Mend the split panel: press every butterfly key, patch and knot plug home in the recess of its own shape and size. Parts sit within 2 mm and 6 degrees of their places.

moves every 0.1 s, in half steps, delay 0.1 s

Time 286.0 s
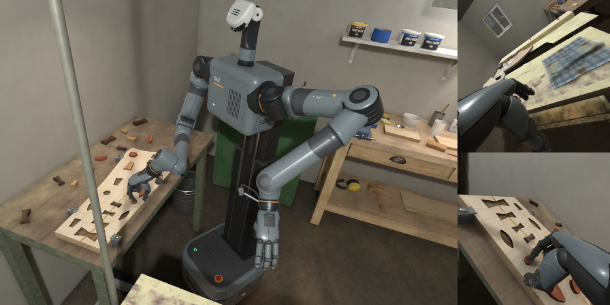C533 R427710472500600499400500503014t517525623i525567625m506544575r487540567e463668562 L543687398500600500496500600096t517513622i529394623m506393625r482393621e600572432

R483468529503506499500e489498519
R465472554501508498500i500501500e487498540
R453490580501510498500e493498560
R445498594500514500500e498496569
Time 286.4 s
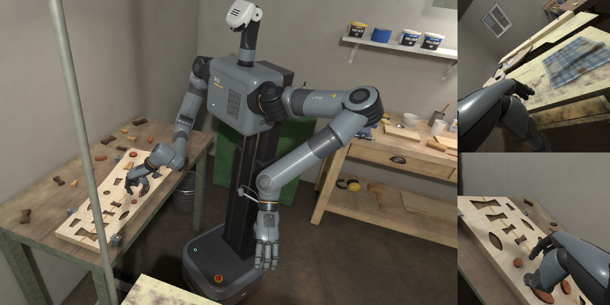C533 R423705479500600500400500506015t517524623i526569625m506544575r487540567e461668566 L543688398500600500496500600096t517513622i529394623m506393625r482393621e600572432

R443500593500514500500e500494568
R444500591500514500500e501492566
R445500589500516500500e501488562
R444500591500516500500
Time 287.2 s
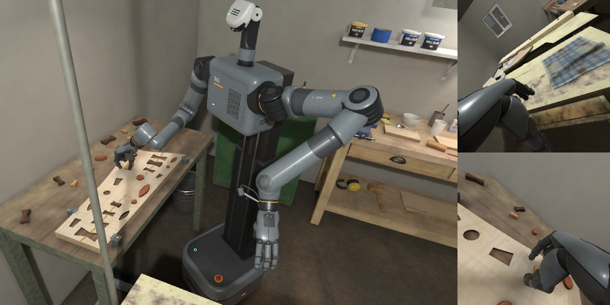C533 R399705520500600500404501528015t517524623i525569625m506544575r487540567e463663594 L543687398500600500496500600096t517513622i529394623m506393625r482393621e600572432

R444500591502518501500e504482541
R446500592502516501500e503482537
R446500592500516500500e502482534
R446500592499516502500e502482529
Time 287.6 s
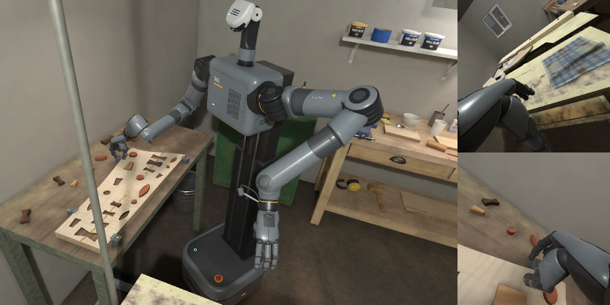C533 R386705540500600500409501540015t517524623i525569625m506544575r487540567e463659603 L543687398500600500496500600096t517513622i529394623m506393625r482393621e600572432

R444500591501516503500e499484526
R446500592502516501500e495484522
R446500592500516500500e492484518
R446500592500516500500e491484516
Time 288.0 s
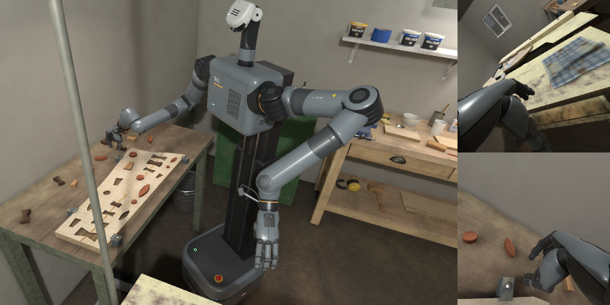C533 R374705560500600499414500551015t517524623i525569625m506544575r487540567e463655609 L543687398500600500496500600096t517513622i529394623m506393625r482393621e600572433

R444500591502516501500e487484514
R444500591502514501500e484484511
R448502588500512500500e483484508
R454508578500512500500e483488503
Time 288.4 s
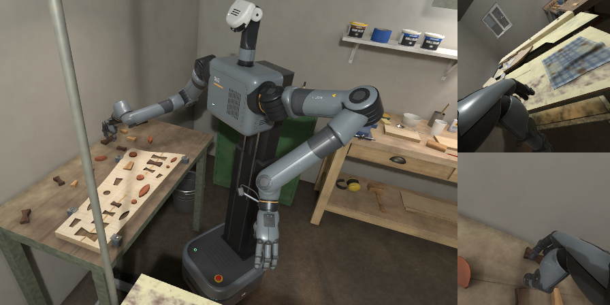C533 R362705581500600499421500561015t517524623i525569625m506544575r487540567e460652612 L543687398500600500496500600096t517513622i529394623m506393625r482393621e600572432

R463518563501510503500e484494497
R478524534501508503500e490502493
R493526510
R500518500
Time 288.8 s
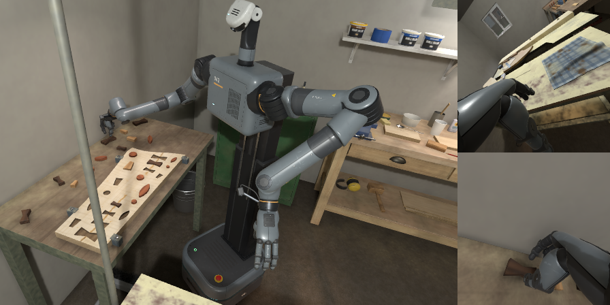C533 R354708594500600499426500567015t517524623i525569625m506544575r487540567e457650612 L543687398500600500496500600096t517513622i529394623m506393625r482393621e600572432

R501506498
hold
hold
hold
hold
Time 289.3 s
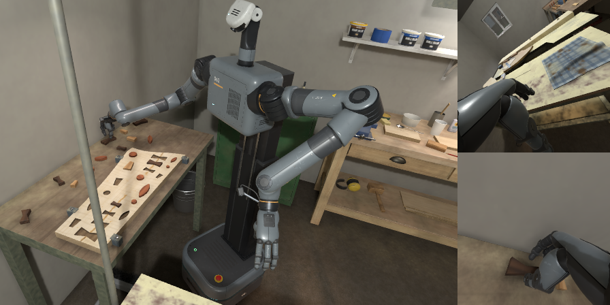C533 R354711594499600499426500567015t517524623i525569625m506544575r487540567e456651611 L543687398500600500496500600096t517513622i529394623m506393625r482393621e600572433

hold
R502510501
R502522501t500502500i500498500
R502526501t500508500i499492500
R500524500t500511500i499489500
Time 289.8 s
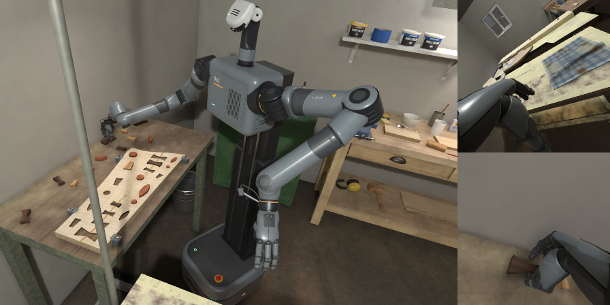C533 R354714594499600499426500567014t517525623i525568625m506544575r487540567e457651611 L543687398500600500496500600096t517513622i529394623m506393625r482393621e600572433

R500516500t500502500i500498500
R500508500t500506499i499494498m500500498r500500498
Rt501510497i499490496m500500497r500500497
Rt501512497i499489496
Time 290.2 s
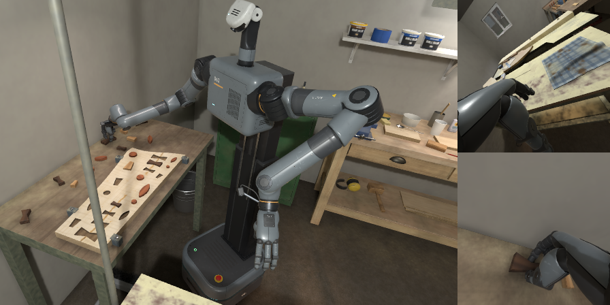C533 R354717594499600499426500567005t517531623i525561624m506544574r487540566e457652610 L543687398500600500496500600096t517513622i529394623m506393625r482393621e600572433

Rt502512496i499489496m500500497r500500497
Rm500500497r500500497
Rm500500497
Rt503511497m500500497r500500497
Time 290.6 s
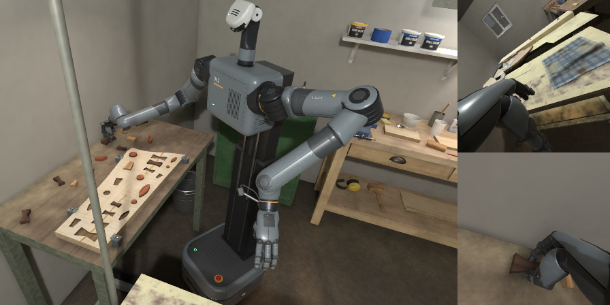C533 R354717594499600499426500567003t516533623i525560624m506544570r487540562e457652610 L543687398500600500496500600096t517513622i529394623m506393625r482393621e600572433

hold
Rm500500497r500500497
R500496500
R503470499500496500500m500500497r500501498
R508446497500486500500
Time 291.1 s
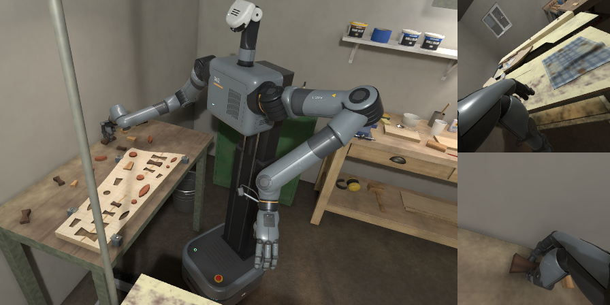C533 R354717594499600499426500567003t516533623i525560624m506544566r487540559e457652610 L543687398500600500496500600096t517513622i529394623m506393625r482393621e600572433

R531440485500466500500
R556448472500448500500m500501498r500501499e551460567
R578468463500442500500e562456567
R589490457498440499500
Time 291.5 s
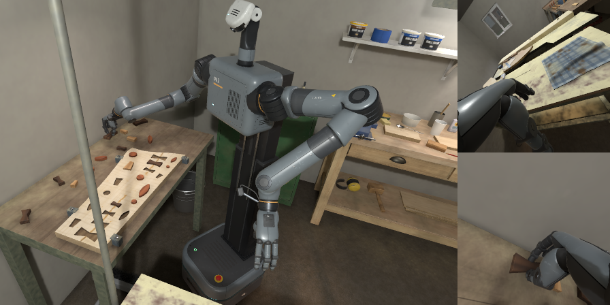C533 R360705591499600500412499548003t516533623i525560624m506544564r487542557e464647620 L542687398500600500496500600096t517513622i529394623m506393625r482393621e600572432

R591500453499440497500
R591500453498438499500
R591502453498436499500
R593502454498436499500e531432542
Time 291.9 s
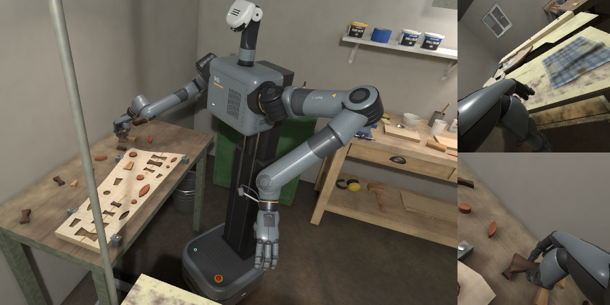C533 R380703581499600500400499503004t516533623i525560624m506545563r487542557e478637631 L543687398500600500496500600096t517513622i529394623m506393625r482393621e600572432

R593502454498436499500
R593502454498436499500
R591500453501438498500
R594500452501438498500
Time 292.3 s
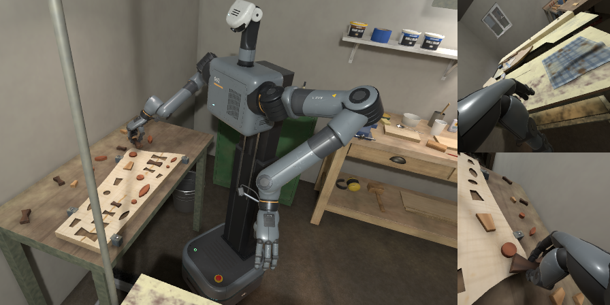C533 R400704570499600500410499456004t516533623i525560624m506545563r487542557e483623639 L543687398500600500496500600096t517513622i529394623m506393625r482393621e600572433

R594502452498440499500
R591502453498444499500
R580502459499452497500t504512497r500501499
R565506468499462497500
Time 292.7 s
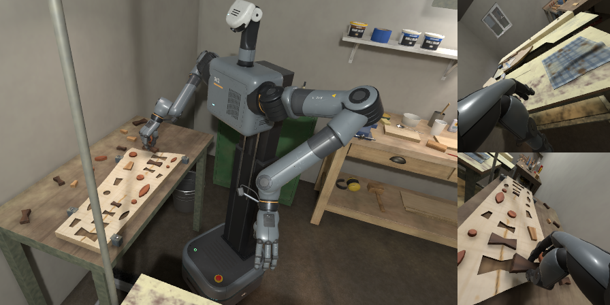C533 R421704560499600500438500422004t516533623i525560624m506545563r487542557e479610642 L543687398500600500496500600096t517513622i529394623m506393625r482393621e600572433

R539518480498474499500
R514524493500486500500
R502518501500494500500
hold
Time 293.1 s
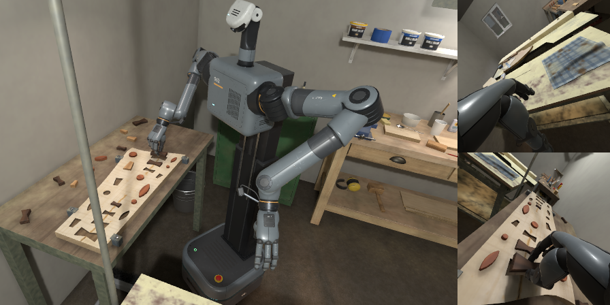C533 R430707555499600500456500410004t517533623i525561624m506545563r486543556e474608642 L543687398500600500496500600096t517513622i529394623m506393625r482393621e600572433

hold
hold
hold
hold
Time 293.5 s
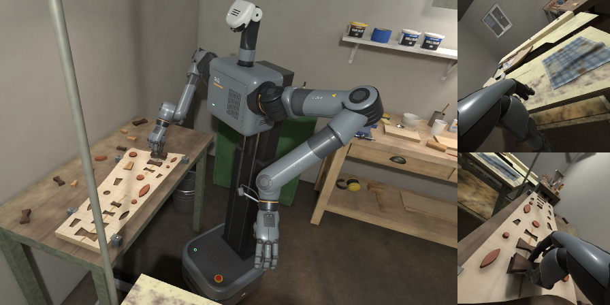C533 R430708555499600500456499410004t517533623i525561624m506545563r486543556e474608642 L543687398500600500496500600096t517513622i529394623m506393625r482393621e600572433

R500500500
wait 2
R500506500
R500510500498502499500
R500510500
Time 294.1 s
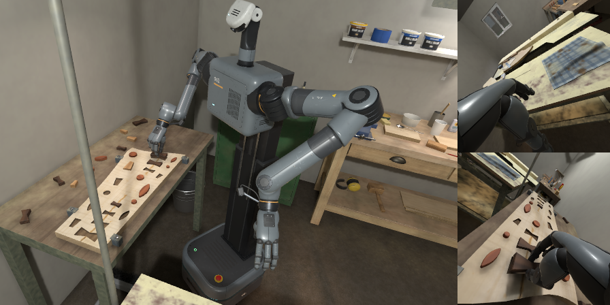C533 R430709555500600499456499410004t517533623i525561624m506545563r486543556e474609641 L543687398500600500496500600096t517513622i529394623m506393625r482393621e600572433

R502508501
R502508501
R500510500
hold
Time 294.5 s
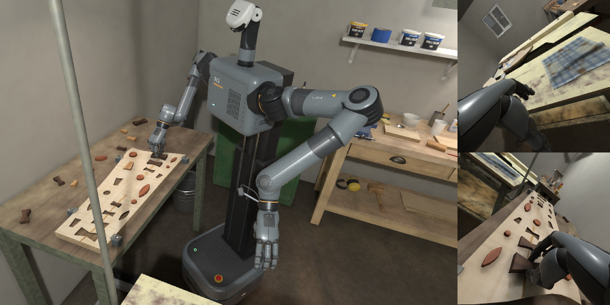C533 R430711555500600499455499410004t517533623i525561624m506545563r486543556e475611641 L543687398500600500496500600096t517513622i529394623m506393625r482393621e600572433

hold
hold
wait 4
R500502500t502506498i500494498
Rt499500500i500499500
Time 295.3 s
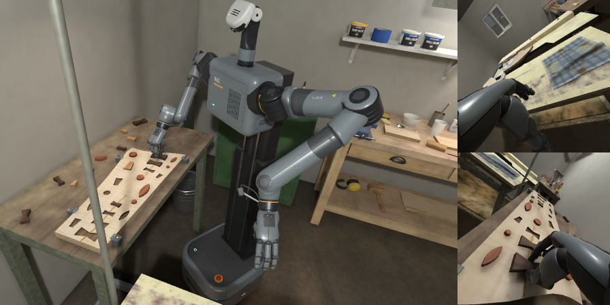C533 R430711555500600499455499410004t517533623i525561624m506545563r486543556e475612641 L543687398500600500496500600096t517513622i529394623m506393625r482393621e600572433

R500500500t500499500i500501500
R500498500t500499500i500502500
R500496500t501498500i500502500
R500494500i500502500
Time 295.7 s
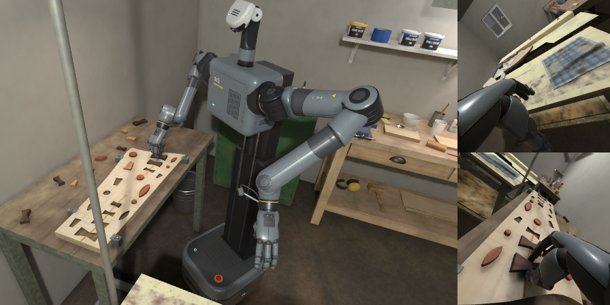C533 R430711555500600499455499410006t516531623i525562624m506545563r486543556e474612641 L543687398500600500496500600096t517513622i529394623m506393625r482393621e600572433

R499486502
R500480504t500498500m500499505r500498504
R503484512t500498500i500501500m500498507r500497506
R505490522503500499500t500498500m500498508r500498508
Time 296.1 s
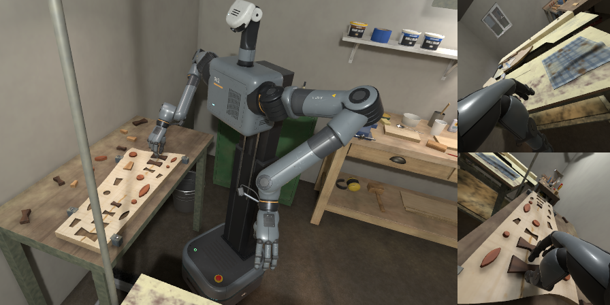C533 R430708555500600499456499410009t517529623i525564624m506545564r486543556e474609642 L543687398500600500496500600096t517513622i529394623m506393625r482393621e600572433

R505500522i500501500m500500506
R502508514m500501505r500500505
R501514507
R500516500
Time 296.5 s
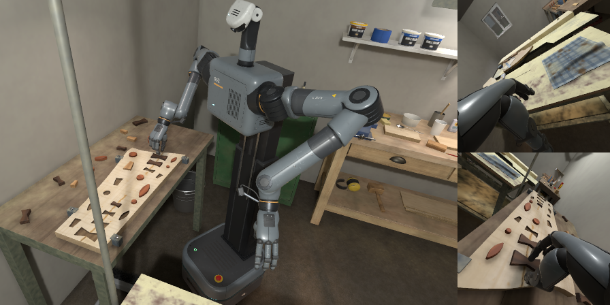C533 R431708560500600500456500410010t517527623i525565625m506543573r487540565e475605642 L543687398500600500496500600096t517513622i529394623m506393625r482393621e600572433

R501512498m500500501
Ri500502501
Ri500503501
Ri500504502
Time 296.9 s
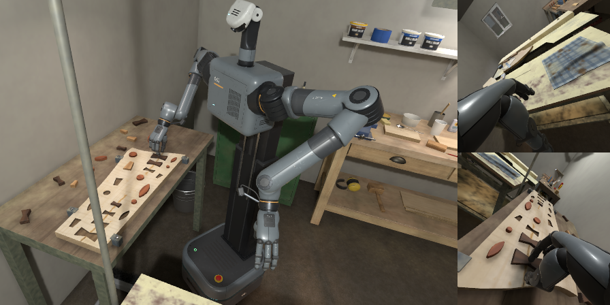C533 R431709559500600499456499410010t517527623i525563624m506544575r487540566e476607642 L543687398500600500496500600096t517513622i529394623m506393625r482393621e600572433

R501504503i500505502
R501492503
R501478503i500505501
R498468499i500501500
R500468500i500499499
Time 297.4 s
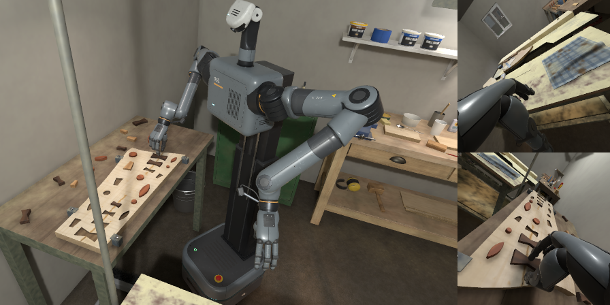C533 R431707560500600500456500410012t517527623i525568626m506544575r487540566e476605642 L543687398500600500496500600096t517513622i529394623m506393625r482393621e600572433

R500480500
R500492500
Ri500499500
hold
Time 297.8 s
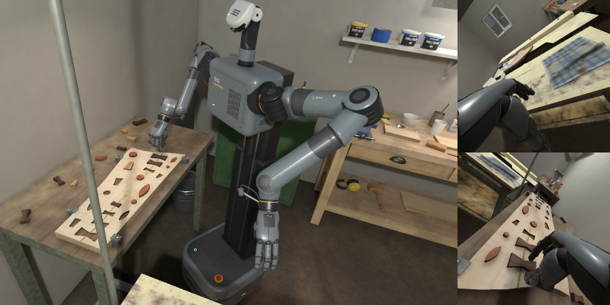C533 R431703560500600500456500410011t517527623i525567625m506544575r487540566e475600643 L543687398500600500496500600096t517513622i529394623m506393625r482393621e600572433

hold
hold
Rt500498501i500502501m500500501
Rt500490502i501512502m500501511
Rt500476502i502523502m500515534
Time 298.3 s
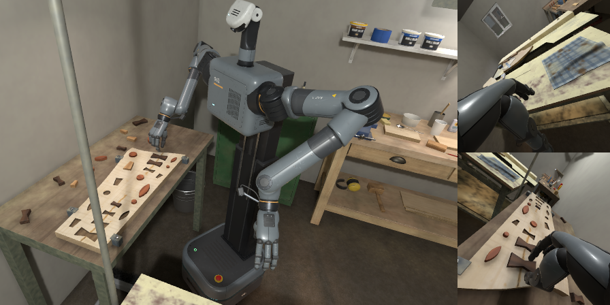C533 R431703560500600500456500410013t517526624i525567625m506544575r487540566e475600643 L543687398500600500496500600096t517513622i529394623m506393625r482393621e600572433

Rt500468499i503533499m500537546
Rt500469497i503526498m500558538
Ri502518496m500545518
Rm500528502
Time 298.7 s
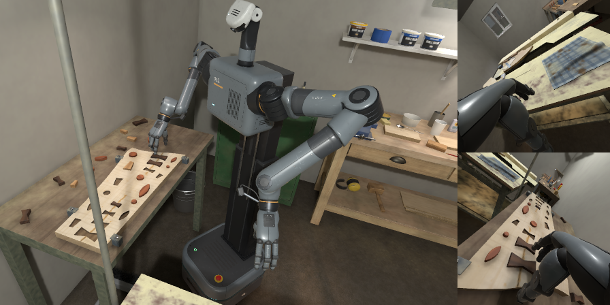C533 R431703560500600500456500410084t517493623i529601625m506586625r487540566e475600643 L543687398500600500496500600096t517513622i529394623m506393625r482393621e600572433

Rm500513499
hold
hold
R491500516500506500500t500505502i500501500m500499500e547528503
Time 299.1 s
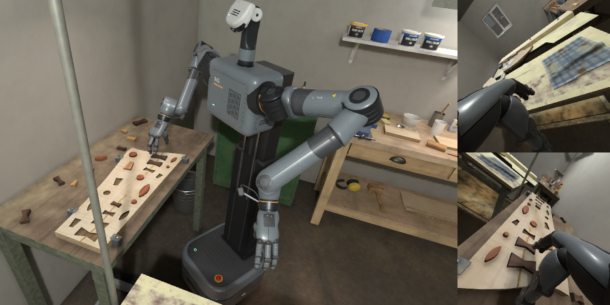C533 R431703560500600500456500410096t517488622i529602625m506606625r487540566e475600643 L543687398500600500496500600096t517513622i529394623m506393625r482393621e600572433

R483502529500512500500t500512502i500495500m500492500e583548504
R484502537500516500500t500517502i499490500m500488500e593552498
R481502542500520500500t500511501i499489500m500488500e581546490
R479502543500522500500t500506500i499490500m500488500e567536488
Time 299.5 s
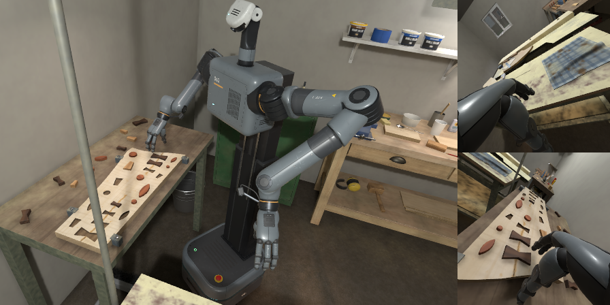C533 R427703566500600500447500415081t516499624i528595625m506597625r487540566e489608643 L543687398500600500496500600096t517513622i529394623m506393625r482393621e600572433

R479504543502522501500i499489500m500488500e554528487
R479504543502522501500i499489500m500488500e545522487
R478502540500522500500t500501498i499490500m500488500e535518489
R480502539500522500500t500507499i499491500m500489500e531516490
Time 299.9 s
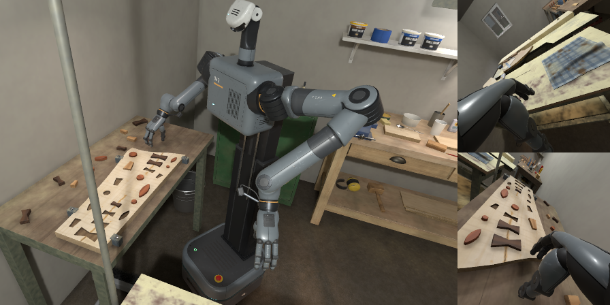C533 R423704576500600500433500425063t517503624i527582625m506583625r487540566e502614640 L543687398500600500496500600096t517513622i529394623m506393625r482393621e600572432

R480502539502522501500t500510500i500495500m500495500
R480502539502522501500t500511500i500496500m500496500
R478502539500522500500t500511500
R479502537500522500500t500502499i500497499m500497499
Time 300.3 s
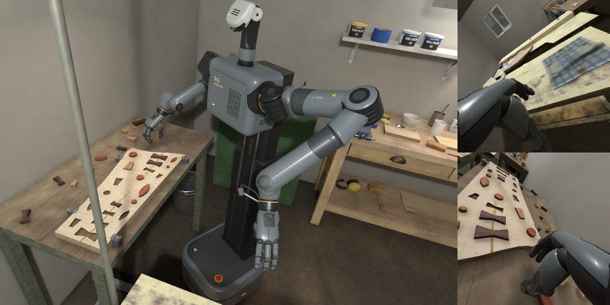C533 R418704585500600500422500438045t517513624i526575625m506575625r487540566e507618638 L543687398500600500496500600096t517513622i529394623m506393625r482393621e600572432

R480502539502522501500t500500499i500500499m500499500
R480502539500522500500t500499500
R478502539500522500500t500506500i500498500m500498500
R478502540502522501500t500502500i500500501m500501500
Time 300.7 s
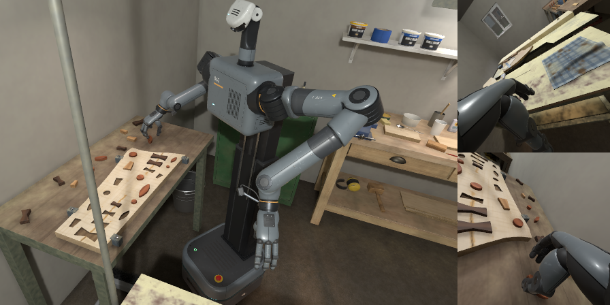C533 R414704593500600499412500452042t517515623i526574624m506574625r487540566e511621636 L543687398500600500496500600096t517513622i529394623m506393625r482393621e600572432

R479502541502520501500t500503500m500499500
R479506541500522500500m500501500
R482512536500522500500m500501500
R487518525502518501500
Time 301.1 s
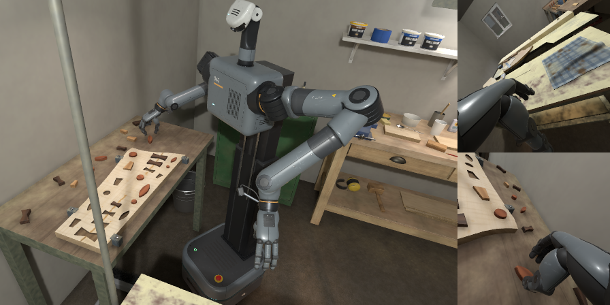C533 R409706602500600500405500467038t517519623i526574625m506573625r487540566e512626633 L543687398500600500496500600096t517513622i529394623m506393625r482393621e600572432

R493524510502512501500
R499524502500508500500
R500518500
hold
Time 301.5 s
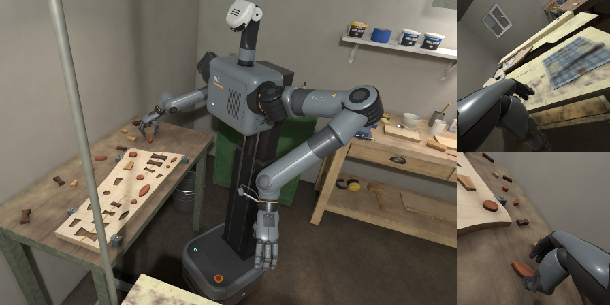C533 R408710605500600500403500476038t517519623i526574625m506574625r487540566e513632629 L543687398500600500496500600096t517513622i529394623m506393625r482393621e600572432

R500504500
hold
hold
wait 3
R500510500
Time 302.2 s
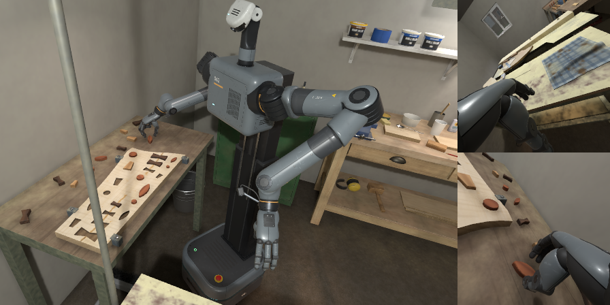C533 R408711605500600500403500476038t517519623i526574625m506574625r487540566e513633629 L543687398500600500496500600096t517513622i529394623m506393625r482393621e600572432

R500520500499502502500t500502500i500495499m500497500
R500524500t500508500i499493499m500492500
R500522500t500511500m500489500
R500516500i500496500m500495500
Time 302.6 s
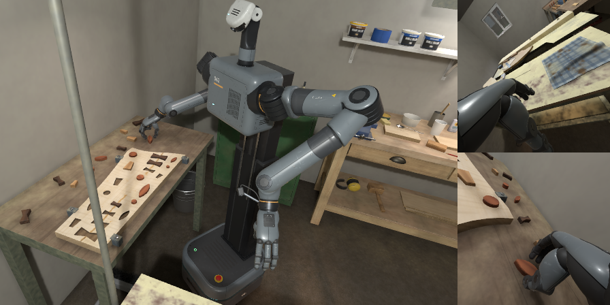C533 R408715605499600500403499477033t517521623i526570624m506571625r487540566e513635627 L543687398500600500496500600096t517513622i529394623m506393625r482393621e600572432

R500508500t500503500i500496500m500495500
Rt500498500m500500499
Rt500502499i500499500m500497499
Rt501509498i500499499m500496498r500500498
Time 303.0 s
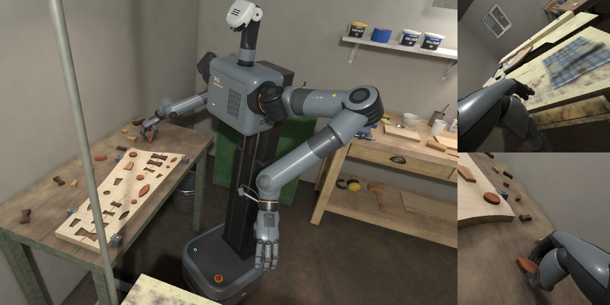C533 R408717605499600500403499476024t517525624i525566625m506566625r487540566e513636627 L543687398500600500496500600096t517513622i529394623m506393625r482393621e600572432

Rt501515496i500497499m500494498r500500497
Ri500496499
Ri500495499m500494498r500500497
Rr500500497
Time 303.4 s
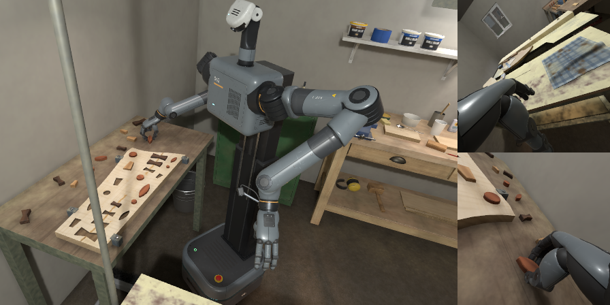C533 R408717605499600500403499477021t517528623i525567624m506566624r487540564e513636627 L543687398500600500496500600096t517513622i529394623m506393625r482393621e600572432

Rt501511497m500493498
R500496500r500500497
R500470500
R499444493500502500500
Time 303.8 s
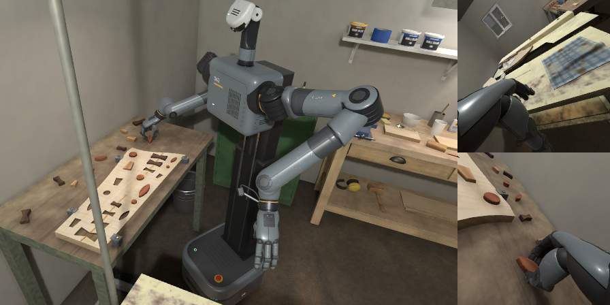C533 R408716605499600500403499477021t517528623i525566624m506566625r487540560e513636627 L543687398500600500496500600096t517513622i529394623m506393625r482393621e600572432

R493440462500504500500i500494499r500501498
R486450433501508498500
R483472409501508498500
R481490400500508500500r500501498
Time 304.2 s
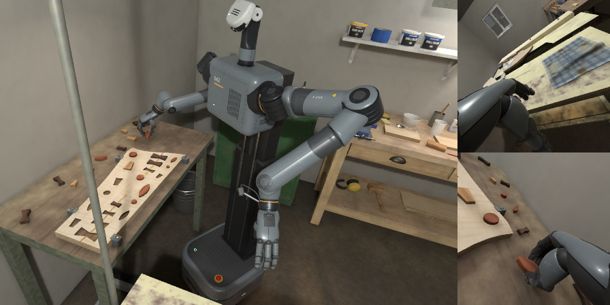C533 R406704595500600500402500481021t517528623i525566625m506565625r487541558e514637626 L543687398500600500496500600096t517513622i529394623m506393625r482393621e600572432

R480498397500508500500
R480500397500508500500
R483500396500508500500
R483500396500508500500
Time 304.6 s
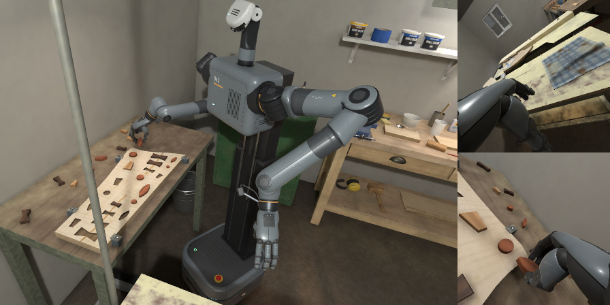C533 R402704572500600500401500487021t517528623i525566625m506565625r487542556e509652614 L543687398500600500496500600096t517513622i529394623m506393625r482393621e600572432

R482500398500508500500
R480500397500508500500
R482500398500508500500e451538439
R483500396500508500500e438528457
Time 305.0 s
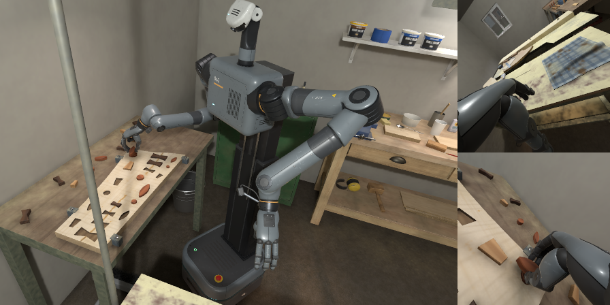C533 R398704549500600500400500494021t517528623i525566625m506565625r487542556e500663600 L543687398500600500496500600096t517513622i529394623m506393625r482393621e600572432

R482500398499508502500e437522454
R481500400497508501500e436520447
R484500399498508499500e431514448
R485498397500508500500e432510441
